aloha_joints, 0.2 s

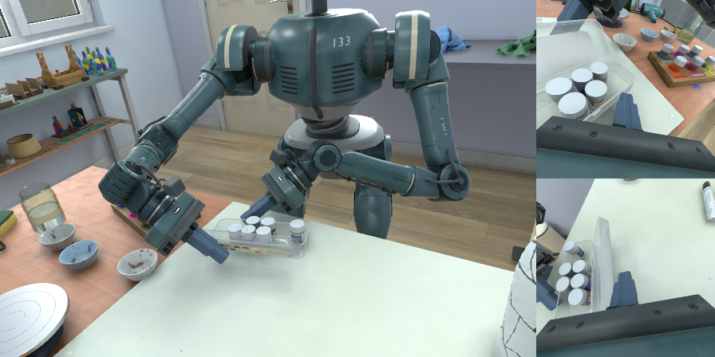R joints 58 29 -44 70 -84 82 -63, 566 -105 58, 0 74 -67, 100 0 0, 0. L joints 28 16 -58 118 -160 56 16, 409 -110 26, 50 -72 -48, -82 -57 0, 0. Torso joints 260. Base. Camera 1052 171 501, -83 -29 -48, -27 96 -11
[0.489, 0.278, -1.012, 2.053, -2.792, 0.983, 0.286, 0.00, 1.008, 0.508, -0.773, 1.221, -1.465, 1.430, -1.100, 0.00, 0.260, 0.000, 0.000, 0.000]

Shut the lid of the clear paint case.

[0.489, 0.278, -1.012, 2.053, -2.794, 0.982, 0.286, 0.00, 1.017, 0.564, -0.783, 1.367, -1.480, 1.454, -0.979, 0.00, 0.260, 0.000, 0.000, 0.000]
